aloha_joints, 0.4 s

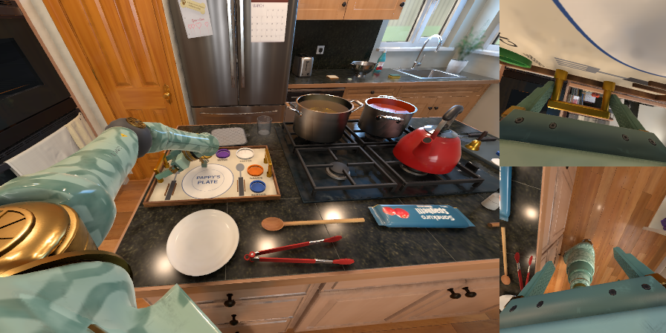R joints 133 59 -115 113 -106 111 -146, 411 -296 248, 0 0 -100, -34 -94 0, 110. L joints 87 55 -120 56 106 -124 2, 372 664 44, -57 68 -47, -76 -65 -2, 103. Torso joints 371. Base. Head 37 39. Camera 121 48 505, 62 47 -63, 60 -80 0
[1.512, 0.965, -2.099, 0.980, 1.855, -2.172, 0.029, 0.93, 2.329, 1.024, -1.999, 1.966, -1.844, 1.944, -2.556, 1.00, 0.371, 0.000, 0.000, 0.000, 0.645, 0.681]

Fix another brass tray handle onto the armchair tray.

[1.550, 1.005, -2.093, 1.045, 1.865, -2.189, 0.048, 0.84, 2.332, 1.026, -2.000, 1.966, -1.844, 1.947, -2.559, 1.00, 0.370, 0.000, 0.000, 0.000, 0.644, 0.681]
